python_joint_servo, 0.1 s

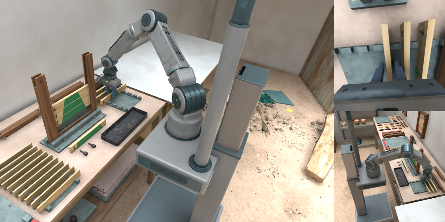R joints 35 53 25 96 -33 39 -82, 578 -163 31, 0 0 -100, 100 -1 0, 26. Torso joints 536. Base. Camera -167 770 827, 30 -74 -60, -89 -45 10
arm.servo_j([0.616, 0.925, 0.444, 1.673, -0.581, 0.680, -1.427])
arm.gripper.move(0.026)
torso.move(0.536)
base.move(0.000, 0.000, 0.000)

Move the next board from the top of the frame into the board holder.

arm.servo_j([0.639, 0.860, 0.476, 1.691, -0.552, 0.729, -1.446])
